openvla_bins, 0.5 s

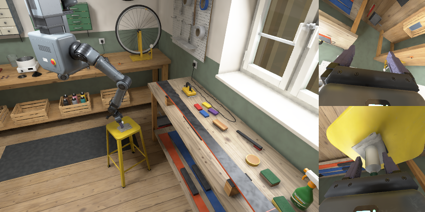R -363 177 1827, 28 74 61, -32 -53 79, 60. L -493 -396 1926, 49 40 77, -71 -33 62, 94. Base. Camera 1877, 0 -83 -56

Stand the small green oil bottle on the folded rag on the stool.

116 87 95 128 128 128 163 128 128 128 128 128 128 255 128 128 128
